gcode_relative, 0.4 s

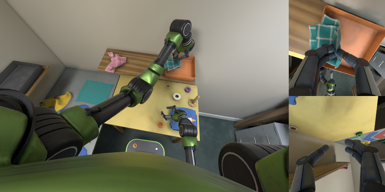R 382 -113 198, 43 63 -65, -82 57 0, 41, tips 0 -29 145, 12 28 146, -12 28 146. L 670 -145 423, 14 7 -99, 19 -98 -5, 0, tips 0 7 142, 12 -9 145, -12 -7 144. Base. Camera 96 7 957, 45 6 -89, 13 -99 0

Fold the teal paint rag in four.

T1 G91 G1 X0.0 Y-0.3 Z-0.1 A0.0 B0.0 C0.0 S41.2
T2 G91 G1 X0.8 Y-22.9 Z-19.2 A3.3 B0.7 C0.0 S0.0
